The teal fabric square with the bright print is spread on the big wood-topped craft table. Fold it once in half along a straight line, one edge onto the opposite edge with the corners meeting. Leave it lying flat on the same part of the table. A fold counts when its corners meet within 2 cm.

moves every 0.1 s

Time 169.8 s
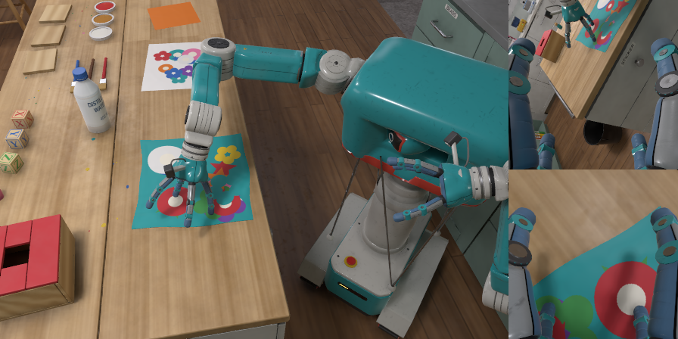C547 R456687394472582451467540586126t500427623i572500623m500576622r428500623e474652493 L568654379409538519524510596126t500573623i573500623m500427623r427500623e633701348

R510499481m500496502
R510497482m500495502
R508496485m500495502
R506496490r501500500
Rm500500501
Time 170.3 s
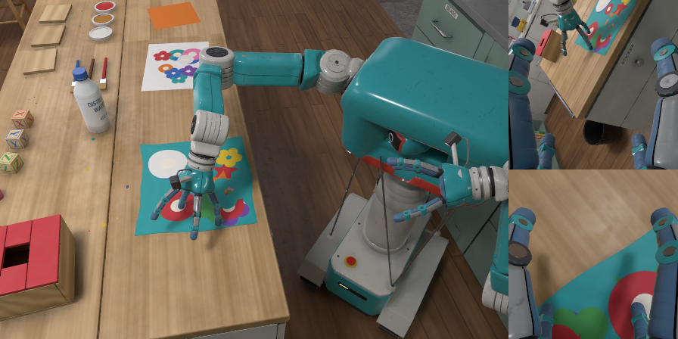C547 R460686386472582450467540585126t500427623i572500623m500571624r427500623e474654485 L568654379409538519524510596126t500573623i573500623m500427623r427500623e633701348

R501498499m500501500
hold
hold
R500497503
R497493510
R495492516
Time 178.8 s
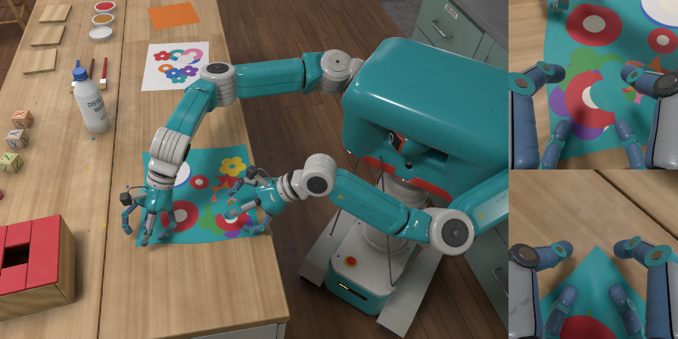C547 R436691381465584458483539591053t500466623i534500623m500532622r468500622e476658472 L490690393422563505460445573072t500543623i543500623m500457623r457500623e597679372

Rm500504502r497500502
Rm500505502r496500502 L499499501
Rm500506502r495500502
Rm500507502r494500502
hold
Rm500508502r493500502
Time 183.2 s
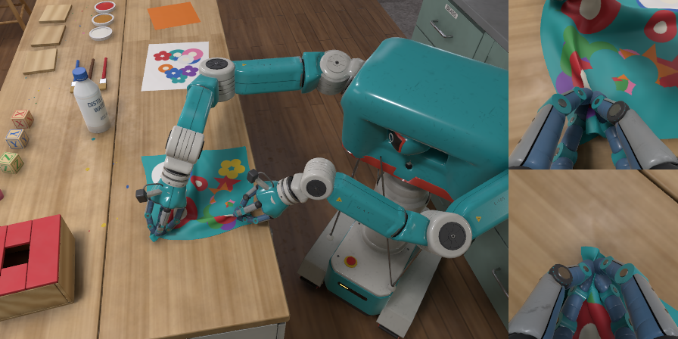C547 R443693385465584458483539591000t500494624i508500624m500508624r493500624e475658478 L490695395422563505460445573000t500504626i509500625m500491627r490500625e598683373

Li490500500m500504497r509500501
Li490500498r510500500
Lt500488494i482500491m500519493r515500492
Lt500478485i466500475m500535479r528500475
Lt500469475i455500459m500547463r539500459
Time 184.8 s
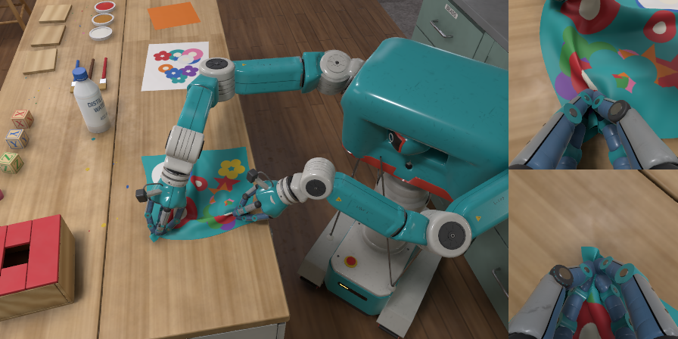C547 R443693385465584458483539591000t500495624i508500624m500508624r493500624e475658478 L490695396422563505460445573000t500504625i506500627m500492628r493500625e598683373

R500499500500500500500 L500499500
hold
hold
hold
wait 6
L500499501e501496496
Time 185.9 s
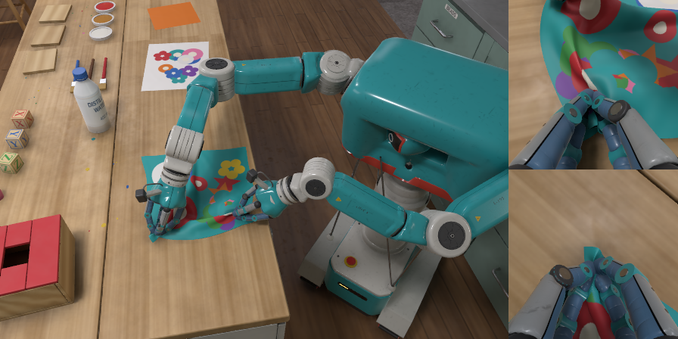C547 R443693385465584458483539591000t500495624i508500624m500508624r493500624e475658478 L490695395422563505460445573000t500504625i506500627m500492628r493500625e597683373

Le501488491
L500499501e502482488
Le502480488
L500498502e501479490
L500498501e501484493
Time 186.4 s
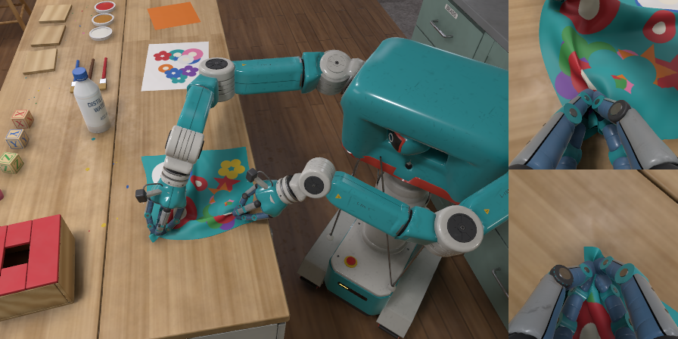C547 R443693385465584458483539591000t500495624i508500624m500508624r493500624e475658478 L490695396422563505460445573000t500504625i506500627m500492628r493500625e598673368

Le501492496
hold
hold
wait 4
R501495499 L501495498
R502490496 L502489496
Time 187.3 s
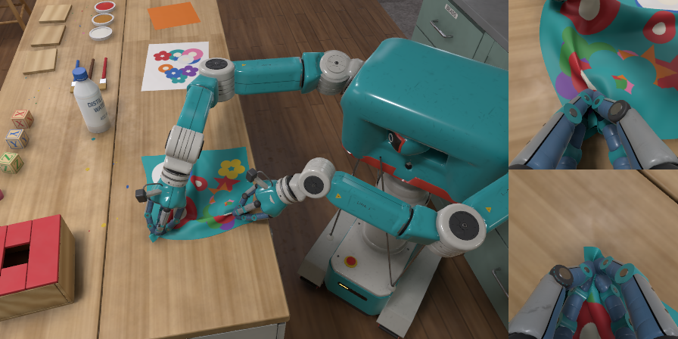C547 R443693385465584458483538591000t500495624i508500624m500508624r493500624e475658477 L490694395423563505460445573000t500504625i506500627m500492628r493500625e598671367

R502483493 L503483494
R502479493 L503480494
R502477494 L502478495
R502479495 L502479496
R501486497 L502486497
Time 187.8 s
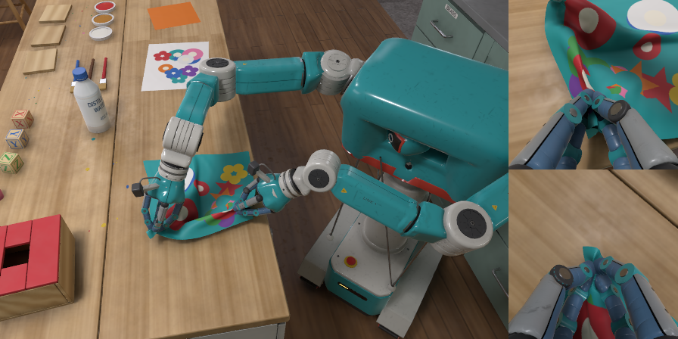C547 R444683381466584458483539591000t500495624i508500624m500508624r493500624e476654473 L491685392423563505460445573000t500504625i506500627m500492628r493500625e599666365

L501494499
R500498501
hold
hold
hold
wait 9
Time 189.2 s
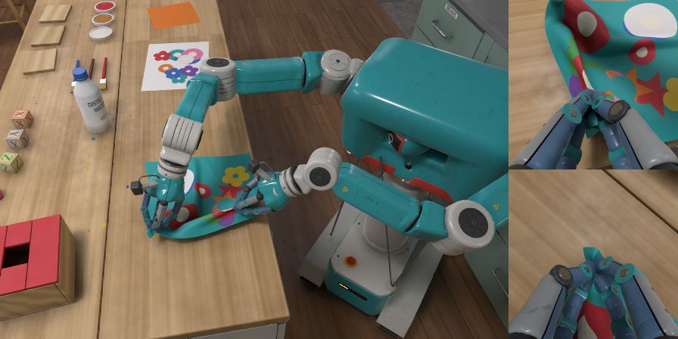C547 R444682381465584458483539591000t500495624i508500624m500508624r493500624e476654472 L491683391423563505460445573000t500503625i506500627m500492628r493500625e599666365

R501488498499500501500 L501489497500500501500
R501476496497500502500 L502479494500500502500
R502464494496499503500 L503469491500499503500e503484494
R501459493496499504500 L503465489
R501456491496499504500 L503462487500499503500
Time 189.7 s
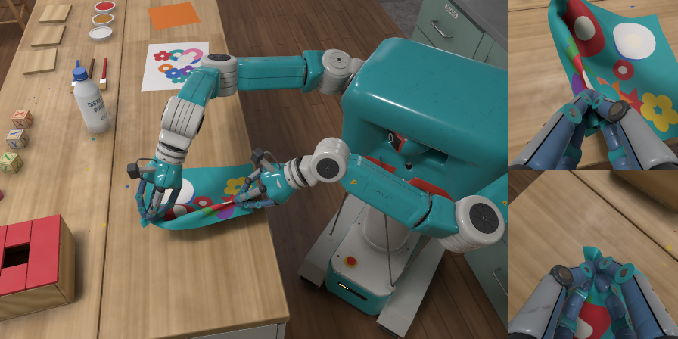C547 R444667378462580453480543588000t500495624i508500624m500508624r493500624e477649470 L492670387420560504461443572000t500503625i506500627m500492628r493500625e600660363

R501456491495500504500 L503462487500499503500
R502456491495500504500 L503462487499499503500
R502456492495499504500 L503461488499499503500
R501456492495499504500 L503462488500499503500
R501456492495499504500 L503462488500499503500e502477500
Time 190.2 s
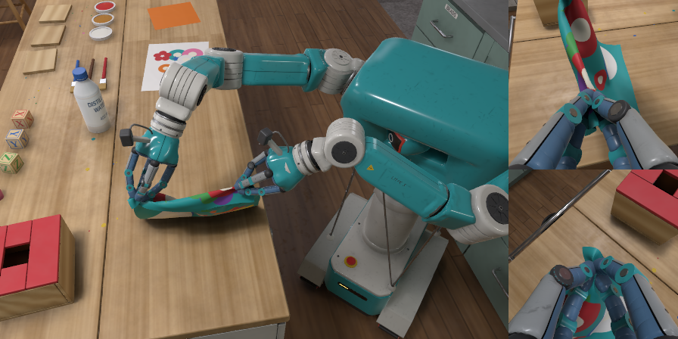C547 R444644373457572446476549584000t500495624i508500624m500508624r493500624e480640464 L493651379417556503463441572000t500503625i506500627m500492628r493500625e601650362

R501456492495499504500 L503462488500499503500
R502456492495500503500 L503462489500499503500
R500457496497500502500 L503462491500500503500
R499462503 L502465498500501503500
R499485517502500500500 L501487512500503504500
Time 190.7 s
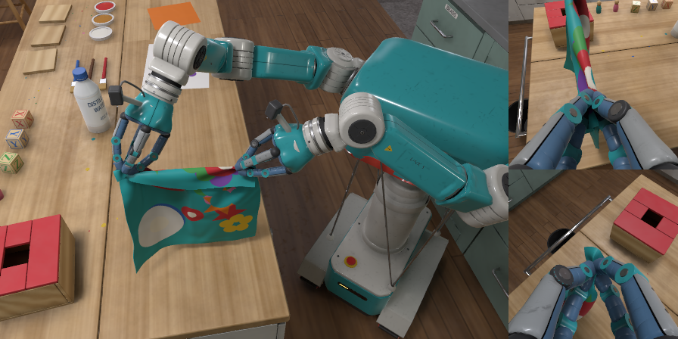C547 R444623371455568442473552581000t500495624i508500624m500508624r493500624e487630457 L494632375414551503466439572000t500503625i506500627m500492628r493500625e602639364

R497510529503500499500 L499512526500505504500
R495526533503500498500 L497526530501506504500
R497529532503500497500 L498528530501506504500
R499528532503500497500 L499529530500506504500e499524496
R498529532503500497500 L498530531500506504500
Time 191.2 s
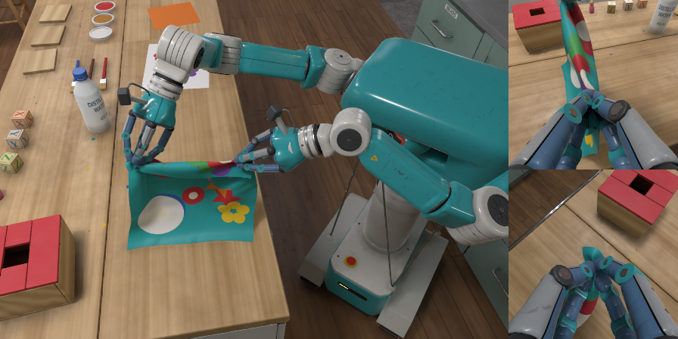C547 R442638388458573446476548584000t500495624i508500624m500508624r493500624e479637474 L493646392412545513479437575000t500503625i506500627m500492628r493500625e601651361

R497530531503500497500 L498531531501506504500
R498529531503500497500 L498530530501506504500
R498529531503500497500 L498530529501506504500
R497529531503500497500 L498530530501507504500
R497529531503500498500 L498530530501507504500e495533512
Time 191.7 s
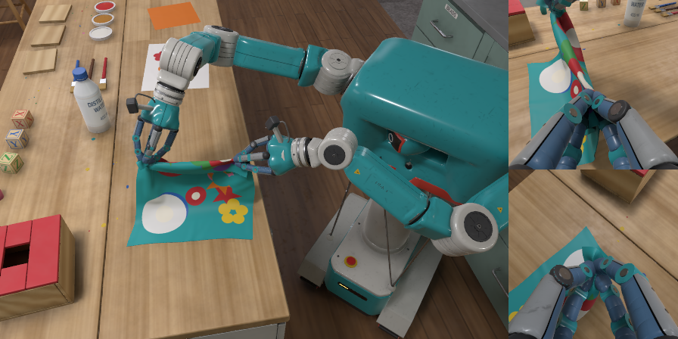C547 R441654404461578450478545587000t500495624i508500624m500508624r493500624e476643493 L491663408411538525493434575000t500503625i506500627m500492628r493500625e600665364

R498528530503500498500 L498529529500506504500e495538517
R499524526503500498500 L498525525500505503500e497535518
R499518520502499498500 L499518519500504503500
R499510511 L500510510
R500502504501500499500 L500503504
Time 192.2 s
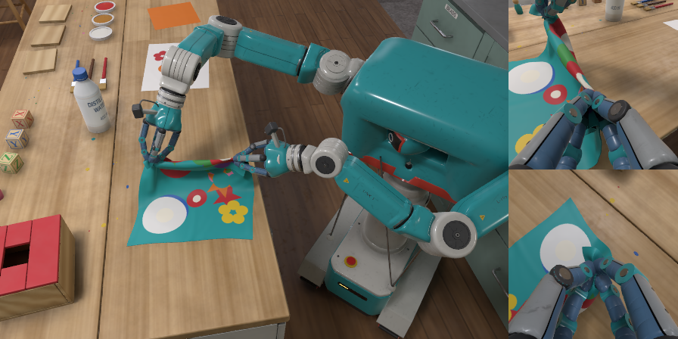C547 R440665415463580453479542588000t500495624i508500624m500508624r493500624e478644506 L491674418411534531501434575000t500503625i506500627m500492628r493500625e598680370

hold
hold
hold
hold
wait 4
R499500492 L500500493500499498500
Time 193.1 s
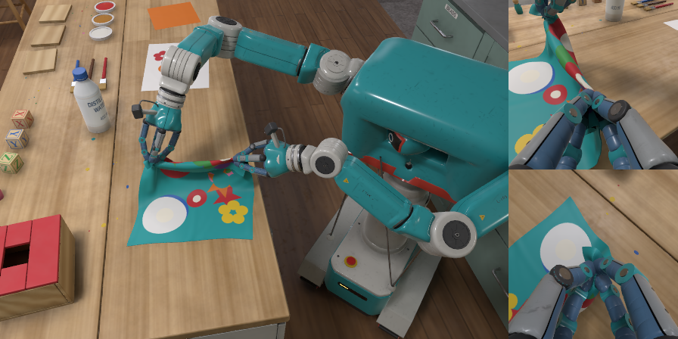C547 R440664414464581453479542588000t500495624i508500624m500508624r493500624e478644506 L491674418411534531501434575000t500503625i506500627m500492628r493500625e598680371

R498502482 L500501485499497496500
R497504473501501499500 L499502477499496494500
R497505469 L498503474499496493500
R496506467501501499500 L498504472498496493500
R496509467 L498504472498495493500
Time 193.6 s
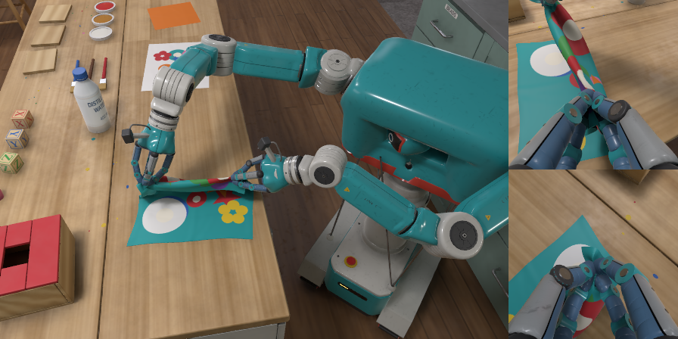C547 R438668399465582455481541589000t500495624i508500624m500508624r493500624e475648490 L489676404414545523487436576000t500503625i506500627m500492628r493500625e599676368

R496511467501501500500 L498506472498495493500
R496513469501501500500 L498507474498495493500
R497516471501501499500 L499508476498495493500
R497519473 L499509478499496493500e500491497
R498520478 L499509483499496494500
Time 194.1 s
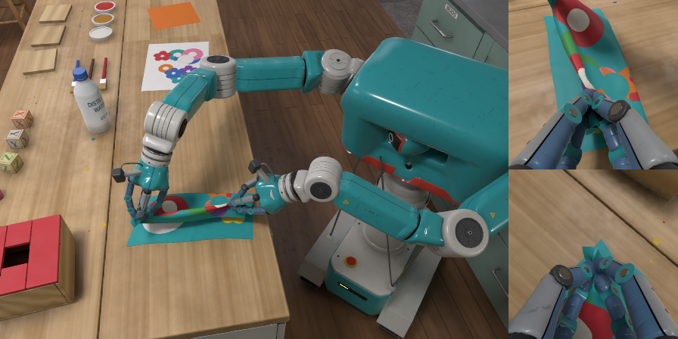C547 R436678382465584457483539591000t500495624i508500624m500508624r493500624e476652472 L488682390419556515473441576000t500503625i506500627m500491628r493500625e599672366

R499518485500501500500 L499509488499497496500
R500516495 L499511496
R500515501500500500500 L500514500
R500514506 L500513506
R500510509 L500510509
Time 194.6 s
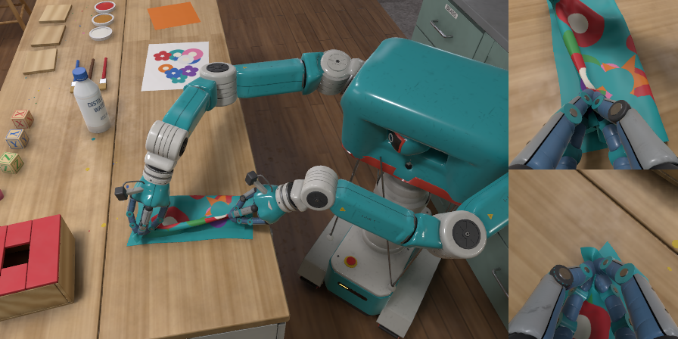C547 R435687381465584458484539591000t500495624i508500625m500508624r493500624e476656470 L488689390420559513470442576000t500503625i506500627m500491628r493500625e599674367

R500507509 L500507509
R500505507 L501505507
R501502504 L501502505
hold
hold
hold
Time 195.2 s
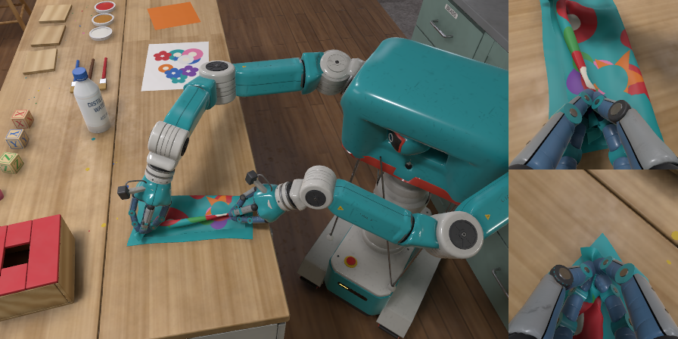C547 R435689383465584458484539591000t500495624i508500625m500508624r493500624e475657474 L488691392420558513470442576000t500503625i506500627m500491628r493500625e599676368

hold
hold
hold
hold
R500500501t500527478i463500465m500462465r538500464 L500500500t500470475i456500459m500547458r537500463
R500503501t500517487i474500479m500473480r526500479 L499504501t500482486i470500476m500533475r526500478
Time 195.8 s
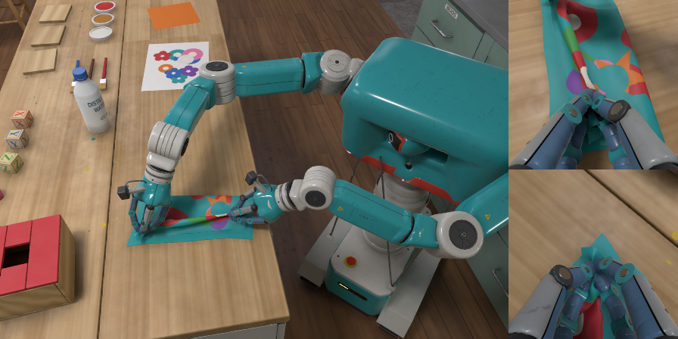C547 R435689383465584458484539591000t500495624i508500625m500509624r493500624e475658474 L488691392420558513470442576000t500503625i506500627m500491628r493500625e599676368

R499506500t500500496i494500494m500493494r505500494 L499507502t500500495i495500493m500508491r505500493
R499506500t500492500i505500499m500504499r494500499 L499507501t500511500i508500496m500494496r494500498
R500505500t500491500i505500499m500505499r493500499 L500505501t500511499i508500496m500495495r493500499
R500503501t500491501i504500499m500505500r494500500 L500503501i508500496m500495496r493500500
R500502500t500496500m500503500 L500501501t500503500i504500500m500497499r496500501
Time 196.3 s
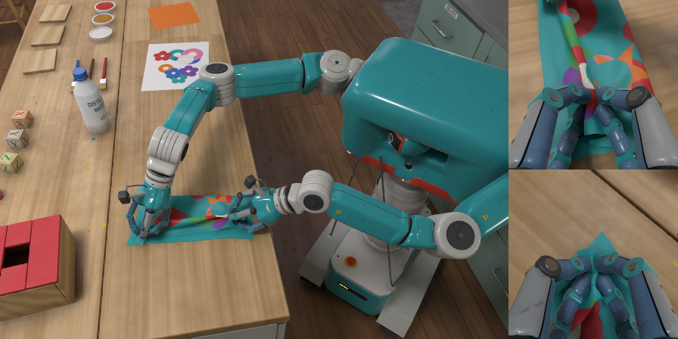C547 R434693383465584458483539591013t500486623i513500623m500512622r487500623e475659474 L487695392420558513470442576012t500514623i513500622m500489621r487500622e599678369

Rt500499500i501500500r499500500 Li501500501m500496500r498500501
Lt500499500
Rt500504498i494500497m500496498r505500497 Lm500496502
Rt500508496i488500494m500490495r511500494 Lm500495503
Rt500510494i485500491m500486492r515500492
Rt500508496i489500494 Lm500495503r498500501
Rt500506497m500489494r511500494 Lm500495503
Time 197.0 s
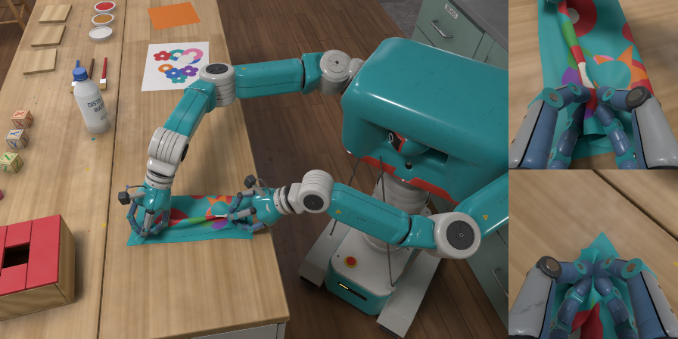C547 R434693383465584458484539591004t500491620i508500620m500509621r491500620e475659474 L487695392420558513470442576012t500514623i513500623m500488623r487500623e599678369

hold
R500498501i491500495 Lm500495502
Rt500504498i492500496m500490495r510500495
Ri493500497m500491496r509500496 Lm500494502
R500500500t500503499m500492496r508500496
R500502500i494500497m500493496r507500496
R500503500t500502499i495500498m500494497r506500497 L500501500
R500502500t500501500i497500499m500496498r504500498
Ri498500499m500497499r503500499
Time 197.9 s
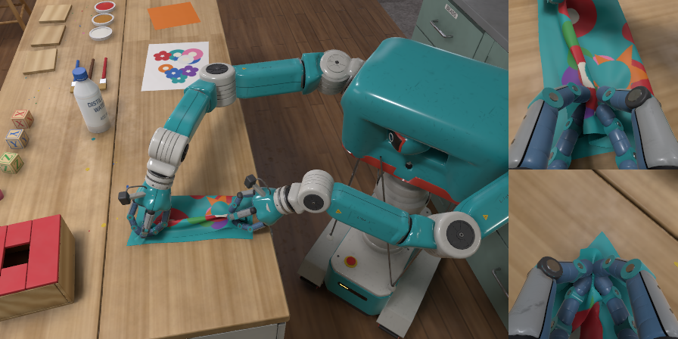C547 R434693383465584458483539591006t500490622i509500621m500509621r490500621e475660474 L487695393420558513470442576013t500514623i513500623m500487623r487500623e599678369

Rt500500501i499500500m500498500r502500500
Rt500499500i500500501m500499500r501500500
Rt500499500m500500501 Lm500494502
Rr500500501 Lt500502500i502500500m500492502r497500501
R494499495t500496501i504500500m500504501r496500501 L498495497500499501500t500510500i510500500m500482502r487500501
R487494490t500485502i516500501m500516502r484500502 L495486493500499502500t500518500i518500500m500470500r476500500
R488493490t500475501i526500501m500527501r474500501 L494486493501500503500t500524500i525500500m500461497r470500499
R494493495t500477500i526500501m500527501r474500501 L496492498t500525500i526500500m500466496r474500499
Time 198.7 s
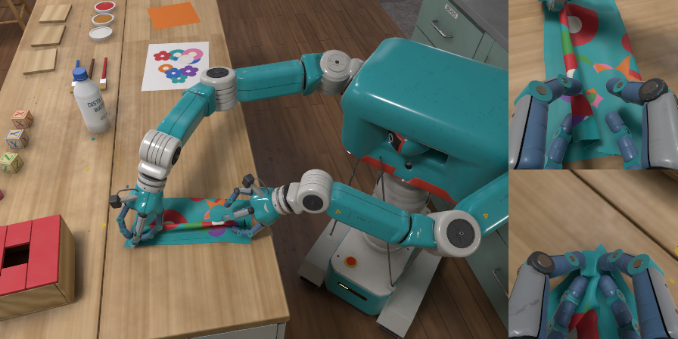C547 R431692380466584458484539591030t500476624i521500623m500520623r479500623e476659468 L486691390418556513471441576053t500530623i528500623m500464624r468500624e598676369

R498496499m500524500r480500500 L498497500t500517500m500485499r485500500
Rt500494500m500519500r485500500 Lm500490500r493500500
Rm500516499r488500499 L500501499r498500500
Rm500514500r490500500
Rm500512500r491500500 Lm500492501
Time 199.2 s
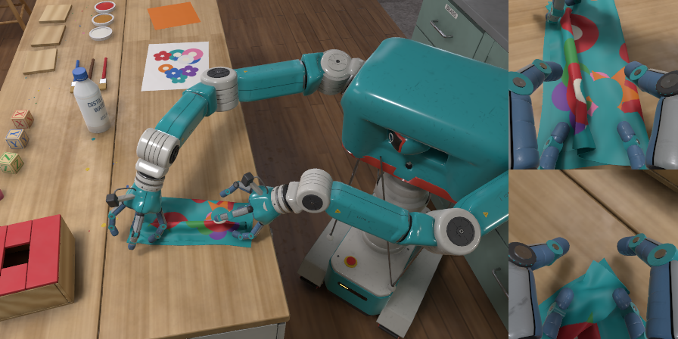C547 R430690380465584458484539591064t500461623i539500623m500539622r461500622e477658467 L485690390418556513472441576079t500547623i546500623m500454622r454500623e598676369

Li501500500m500492501
Rm500510501r494500501
Rm500509501 Lm500492501
Rm500508502r495500501 Lt500499500i498500500m500496501r501500500
Rr496500501 L500502498502500499500t500490500i490500500m500509501r510500500
L500502496504500499500t500488500i488500500m500512500r512500500
Rm500507502r497500502 L500502496505500499500t500488500i488500500m500512500r512500500
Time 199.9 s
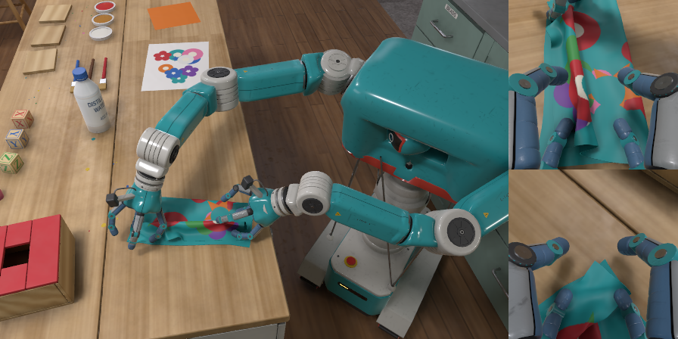C547 R430690380465584458484539591066t500461623i539500623m500540622r459500623e477658467 L485691389418556515471439574062t500537624i538500623m500462624r462500624e598676369

L500500497504500500500t500497499i498500499m500503499r503500499
Rm500507502 L501500498503500500500t500489497i485500496m500515496r515500496
Rr497500501 L501501498t500495500i495500500m500505500r505500500
Rm500506502 L501501498
Rr498500500 L501501498t500494499i492500498m500509498r509500498
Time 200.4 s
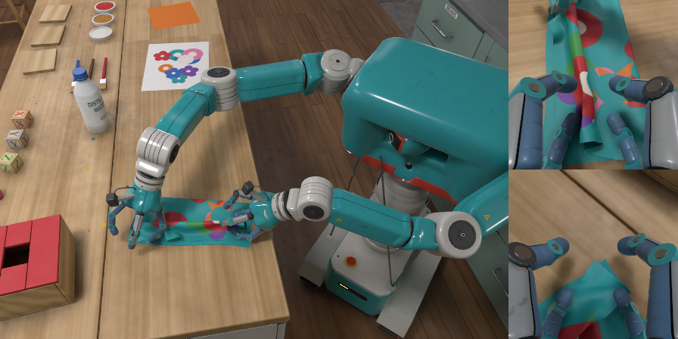C547 R430690380465584458484539591065t500461623i539500623m500540624r460500624e477658467 L486691388419556516471436571045t500529623i529500623m500471623r470500623e599677369

Rm500506501 L500502498499500500500t500501501i501500501m500499501r500500501
L499502499498500500500
Rr498500500 L499502499497500501500t500503501
Rm500506501r499500500 L500503499496500501500t500501500m500496501
L500504499496500500500m500496501
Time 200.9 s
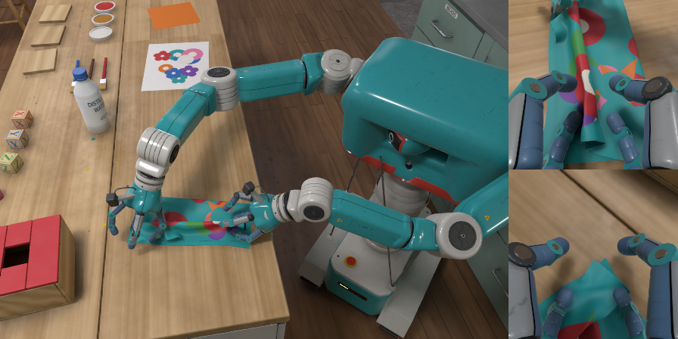C547 R430690380465584458484539591065t500461623i539500623m500539624r460500623e477658467 L486692387418555514472440575042t500529623i530500623m500474623r471500624e599678368

L500504500495499500500m500494501
L500503500496499500500m500493501
Rm500505500r499500500 L500503499497500500500m500493501r498500500
Lm500493501r497500500
Lm500493501
Rr499500500 Lr496500500
Lm500493501r495500501
Rr499500500
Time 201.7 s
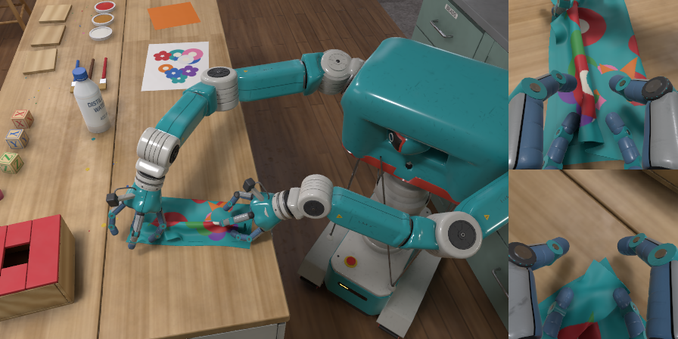C547 R430690380465584458484539591065t500461623i539500623m500539623r461500623e477658467 L485692388418555511472444578045t500529623i530500623m500471623r472500623e599677368

Lm500492500r495500501
Rm500505501r499500500 Lr495500501
L500504499r494500501
Lm500492501
Lt500502500i502500500m500491501r492500501
L500500497500495499500t500510500i510500500m500481501r482500501
Rm500504501 L499496496500489499500t500518500i518500500m500470499r471500499
L498496497500490500500t500519500i519500500m500466497r466500497
L498499498500494500500m500469496r469500496
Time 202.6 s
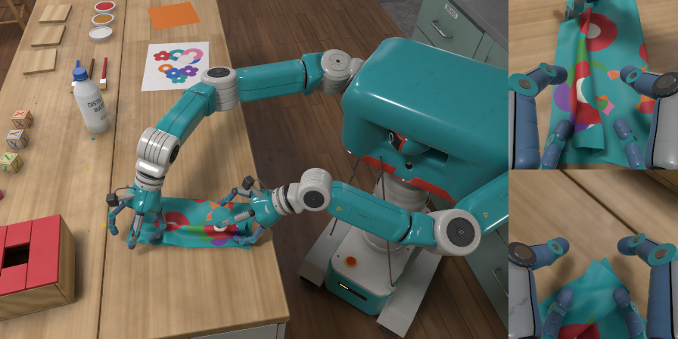C547 R430690380465584458484539591064t500461623i539500623m500539623r461500623e477658467 L485690386417555502465444575077t500545623i544500624m500455623r457500623e598676369

Lm500474496r473500496
Rr500500501 Lr477500496
hold
Lm500483497r481500497
Lt500501500i502500500m500483497r481500497
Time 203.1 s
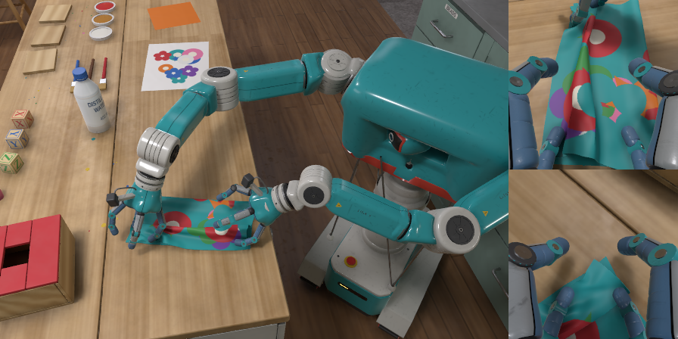C547 R430690380465584458484539591064t500461623i539500623m500539623r462500624e477658467 L485689386416555501464444574092t500551623i551500623m500445622r447500622e598675370

Rr499500500 L500504503500499501500t500510500i510500500m500474495r472500495
L499499509500499505500t500515500i518500500m500465491r463500491
Rr498500500 L499500510500500505500m500466489r463500488
L498504506501500503500t500510499m500473489r469500488
Lm500481491r475500489
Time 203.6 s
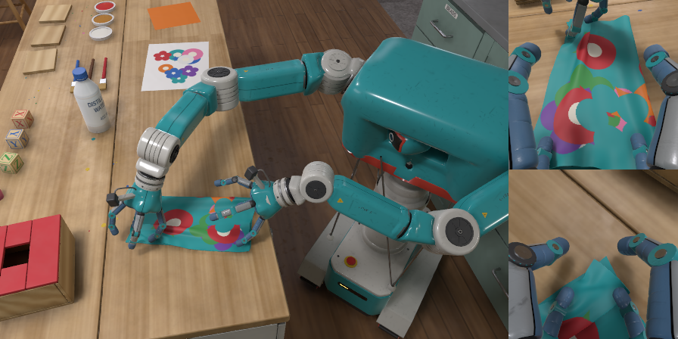C547 R430690380465584458484539591064t500461623i539500623m500539623r462500623e477658467 L484685389412548501468441574126t500567623i568500624m500424620r429500622e598677370

Lt500503500r478500490
Lm500487493r480500489
Lm500488494r480500489
Rr498500500 Lm500490494r481500488
R500498500 L501505500500499498500m500491495r481500489
R500491501 L502497500501498497500m500492495r482500489
